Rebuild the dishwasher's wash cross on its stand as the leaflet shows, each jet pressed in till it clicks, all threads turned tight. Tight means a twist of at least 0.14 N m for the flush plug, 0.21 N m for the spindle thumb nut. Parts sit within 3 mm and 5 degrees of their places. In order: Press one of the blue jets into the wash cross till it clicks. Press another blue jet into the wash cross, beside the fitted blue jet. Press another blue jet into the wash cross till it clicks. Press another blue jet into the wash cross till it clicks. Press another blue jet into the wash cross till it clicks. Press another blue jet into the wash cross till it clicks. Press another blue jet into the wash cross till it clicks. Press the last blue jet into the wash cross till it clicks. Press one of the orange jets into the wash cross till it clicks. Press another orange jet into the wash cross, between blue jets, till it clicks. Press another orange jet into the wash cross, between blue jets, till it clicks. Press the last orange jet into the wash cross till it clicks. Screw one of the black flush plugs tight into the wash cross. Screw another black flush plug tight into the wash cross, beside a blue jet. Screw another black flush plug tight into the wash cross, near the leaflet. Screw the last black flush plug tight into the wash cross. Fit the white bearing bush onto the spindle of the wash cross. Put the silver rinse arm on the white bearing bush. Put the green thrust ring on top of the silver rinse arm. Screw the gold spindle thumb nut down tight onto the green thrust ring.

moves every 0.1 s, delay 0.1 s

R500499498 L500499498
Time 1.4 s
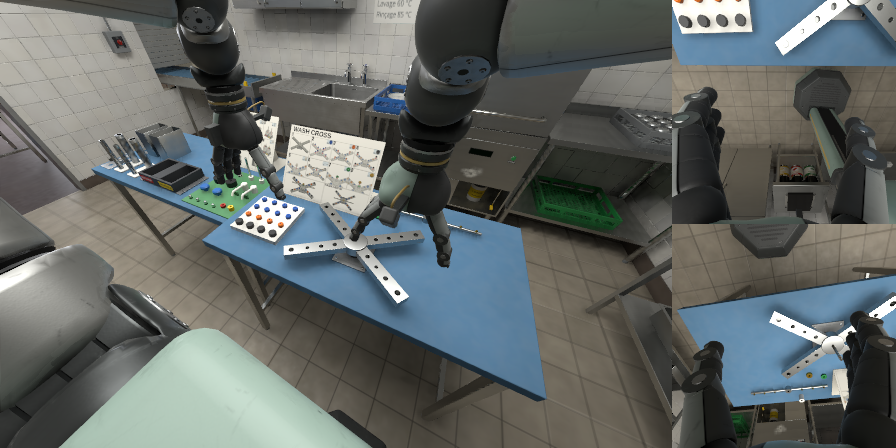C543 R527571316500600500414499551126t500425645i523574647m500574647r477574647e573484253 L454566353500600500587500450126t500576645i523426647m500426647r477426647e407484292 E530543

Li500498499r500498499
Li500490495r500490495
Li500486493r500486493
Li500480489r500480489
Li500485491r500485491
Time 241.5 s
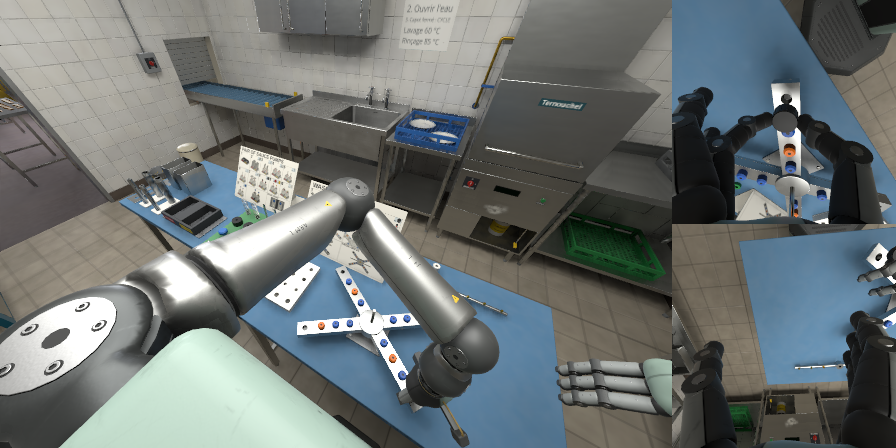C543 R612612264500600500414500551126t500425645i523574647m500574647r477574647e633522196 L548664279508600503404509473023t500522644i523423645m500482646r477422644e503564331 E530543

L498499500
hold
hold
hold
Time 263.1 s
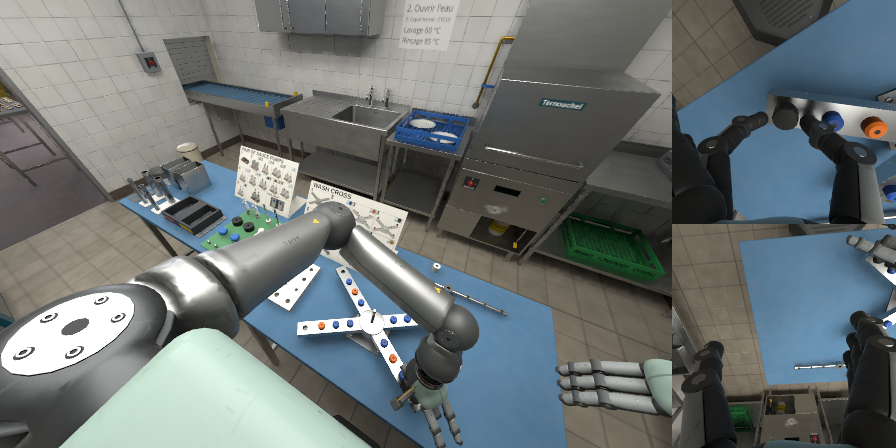C543 R612612264500600500414500551126t500425645i523574647m500574647r477574647e633523196 L549674279506599492440510580033t500526645i523398629m500476646r477398630e495580333 E530543

L497499499500445501500e501501499
L498500499500448500500t500499500m500502500e501505497
L498500499500455500500t500496500m500504500e505499497
L499500499500465500500e509492497
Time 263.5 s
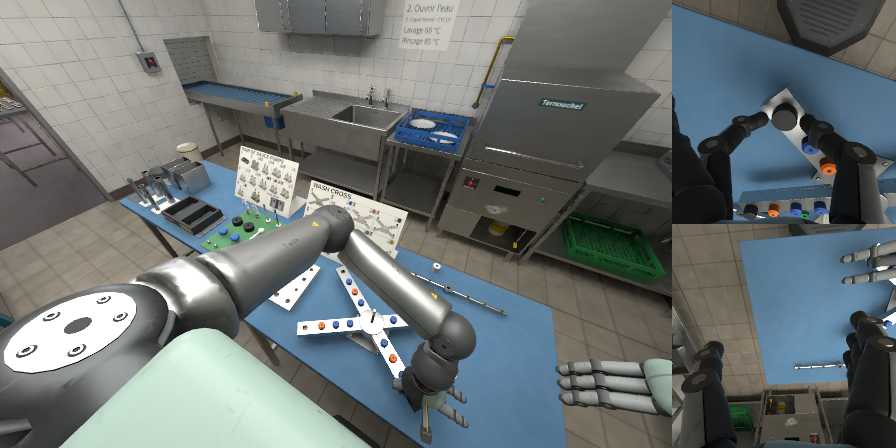C543 R612612264500600500414500551126t500425645i523574647m500574647r477574647e633523196 L549675278510600498403510523032t500526644i523398629m500476646r477398629e495581332 E530543

L499500499500481500500t500496500m500504500
Lt500501500m500504500
Lt500501500m500500501
Lt500494498i500501501m500508497r500502502
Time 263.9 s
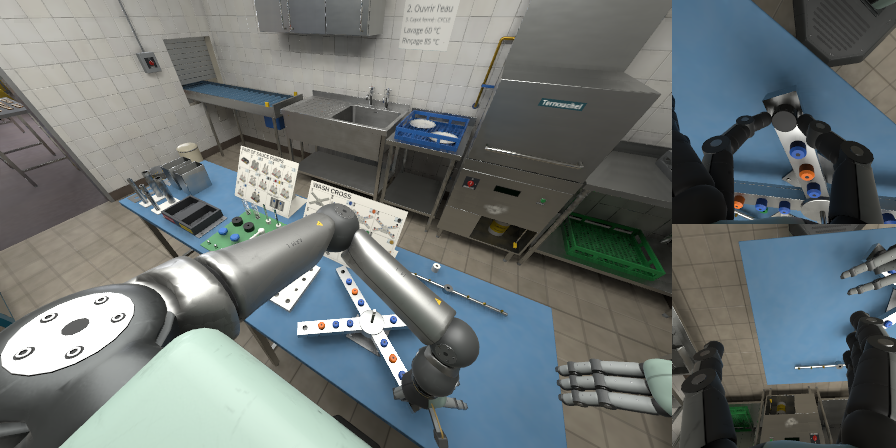C543 R612612264500600500414500551126t500425645i523574647m500574647r477574647e633523196 L549675278510600500400510499026t500524645i523398629m500480647r477397629e498579331 E530543

Lt500488497i500503503m500517494r500505504
Lt500485495i500506505m500522491r500506505
L498499500i500506505r500506505
Lt500486495i500506505m500522491r500506505
Li500506505r500507505
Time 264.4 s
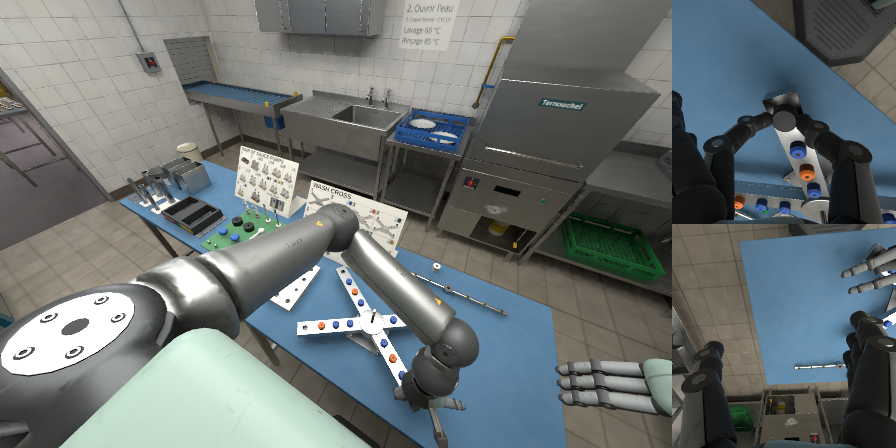C543 R612612264500600500414500551126t500425645i523574647m500574647r477574647e633523196 L549675278510600500400510499022t500521644i523403633m500481646r477403633e498579331 E530543

Li500507504r500507504
Li500507504r500507504
Li500507504r500507504
L498499500500511500500i500507504r500507504
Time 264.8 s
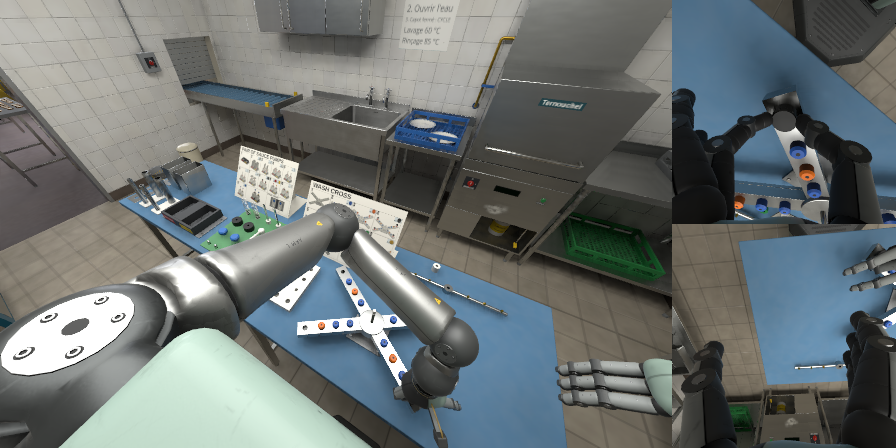C543 R612612264500600500414500551126t500425645i523574647m500574647r477574647e633523196 L549675278510600500400510499022t500521644i523411639m500481646r477411639e498579332 E530543

L498499500500526500500i500507504r500507504
L498499500500540499500i500507503r500506503e501486504
L499499500500549499500i500506503r500505503
L499499500500553500500
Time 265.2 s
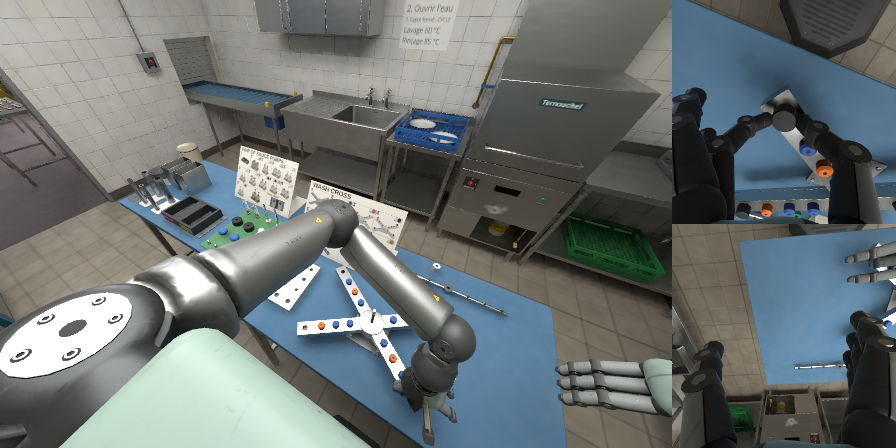C543 R612612264500600500414500551126t500425645i523574647m500574647r477574647e633523196 L549675278509599496407510534022t500521644i523419643m500481646r477419643e497576333 E530543

L499499500500555500500e509483498
L499499500500555499500
L500499499500555499500e515480493
L500499499500555499500
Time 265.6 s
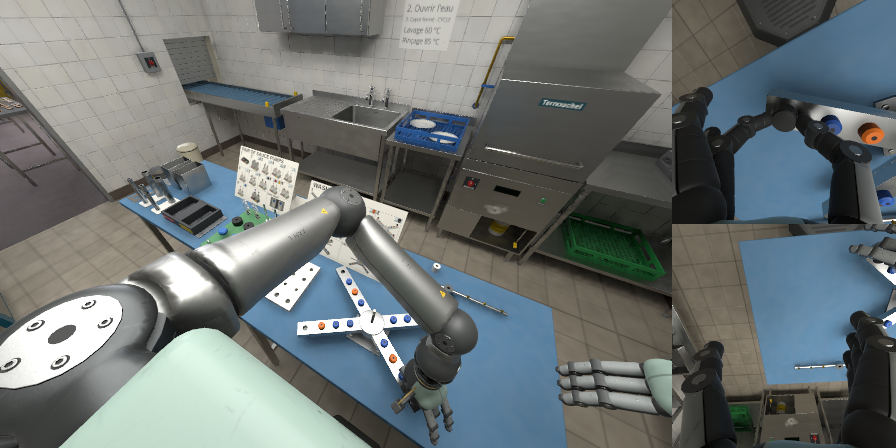C543 R612612264500600500414500551126t500425645i523574647m500574647r477574647e633523196 L549675279504599491461510591022t500521644i523422645m500481646r477422645e501568332 E530543

L500499498500555499500
L499499498500549499500
L500499498500541499500e518485486
L500500497500526500500
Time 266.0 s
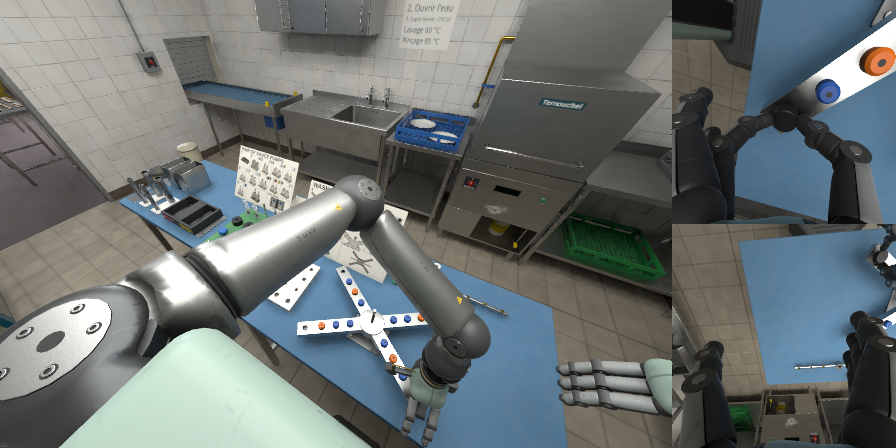C543 R612612264500600500414500551126t500425645i523574647m500574647r477574647e633522196 L549675279496599491538510592022t500521644i523422645m500482646r477422645e508560328 E530543

L499500498500511500500m500520492
hold
hold
Lt500483493i500499500m500524489r500499499
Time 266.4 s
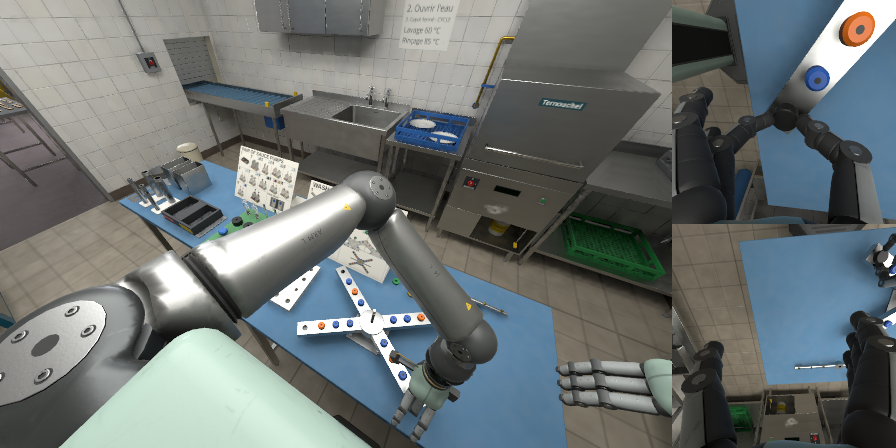C543 R612612264500600500414500551126t500425645i523574647m500574647r477574647e633522196 L549675279494599492559511580021t500521644i523422645m500482646r477422645e511557325 E530543

L498500499500502500500t500474488m500535480
L498500499501512499500t500473487m500537479
L499500499501523499500e504505496
L499501499500528500500i500501500r500501500
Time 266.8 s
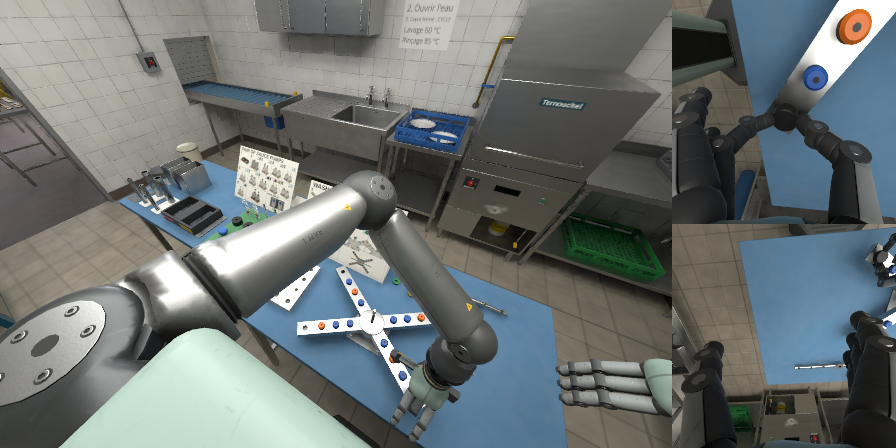C543 R612612264500600500414500551126t500425645i523574647m500574647r477574647e633522196 L549675279493599492565510576020t500521644i523421645m500483645r477422645e511557325 E530543

L499500499500527500500e502508497
L500501498500518499500
L500501497m500533482
hold
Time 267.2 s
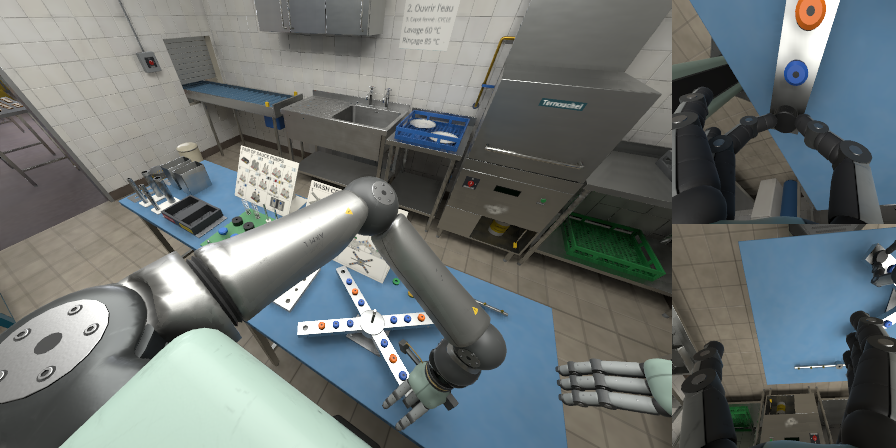C543 R612612264500600500414500551126t500425645i523574647m500574647r477574647e633522196 L549674279490599495586511549018t500521644i523422645m500485644r477423645e512559324 E530543

Lt500472487m500532484
Lt500479491m500525489
L500501496t500493497m500509497
L500500496t500501500m500501500
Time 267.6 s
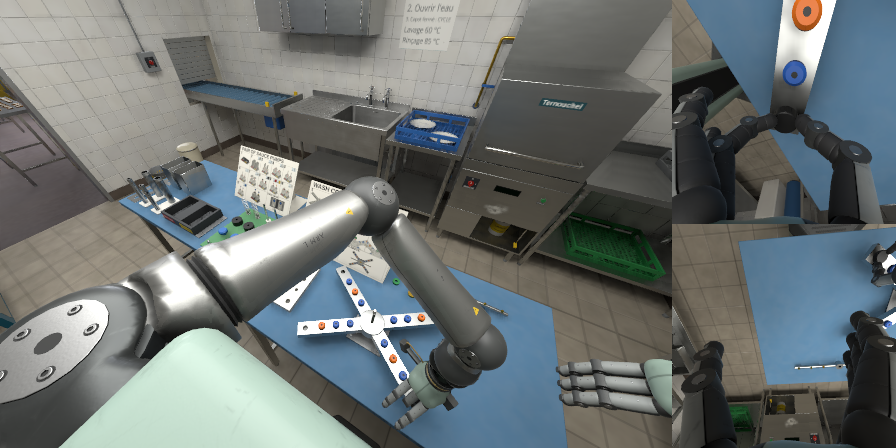C543 R612612264500600500414500551126t500425645i523574647m500574647r477574647e633523196 L549674280490599495587511549018t500521644i523422645m500485644r477423645e512559324 E530543

Lm500499500
L500499497t500501500
Lm500499500
L499495499t500502500i500498499m500497501r500498499
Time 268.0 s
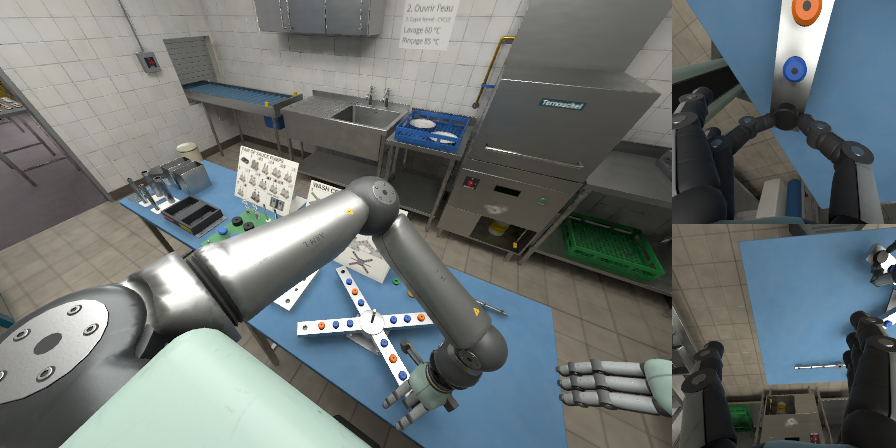C543 R612612264500600500414500551126t500425645i523574647m500574647r477574647e633523196 L549674279491599495587510548022t500524644i523422645m500483644r477423645e512559324 E530543

L498484500t500505500i500491495m500492502r500491496
L496471502t500506500i500486492m500491502r500484491
L486464509t500504500i500486492
L474464517i500485490m500496501r500487492
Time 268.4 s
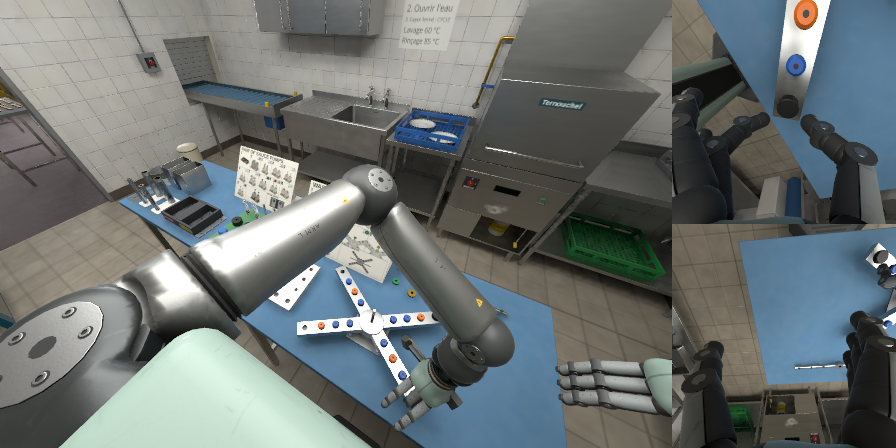C543 R612612264500600500414500551126t500425645i523574647m500574647r477574647e633522196 L548665280491600495587510548034t500528645i523413640m500476645r477412639e511554326 E530543

L462479526500499500500i500488492r500491494
L454497533500498500500r500492494
L450506535i500496497r500496496
L450508535500499500500m500499500r500496497e453496524
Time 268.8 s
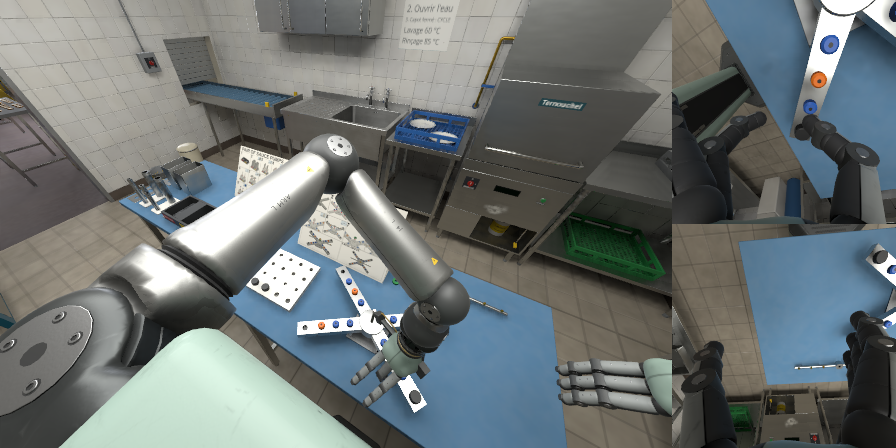C543 R612612264500600500414500551126t500425645i523574647m500574647r477574647e633522196 L531659292492600495586510550037t500529645i523399630m500474646r477400632e496547337 E530543

L451508534i500499499r500497497
L452507533500498500500
L451507533e439509516
L450507534500499500500e429517513
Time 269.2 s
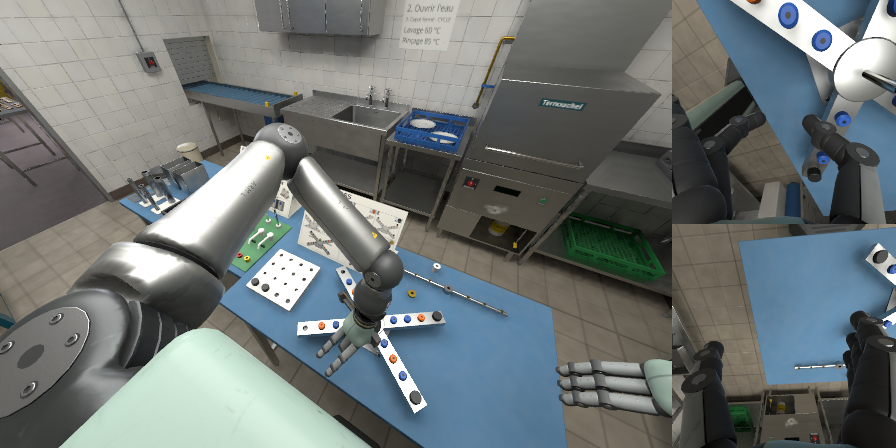C543 R612612264500600500414500551126t500425645i523574647m500574647r477574647e633523196 L507663309492600495585510552038t500529645i523399631m500473646r477397629e466547349 E530543

L449508535500498500500i500498498e428518506
L450508536e429517499
L450508535501499501500e434511494
L451507534501498500500e436509487
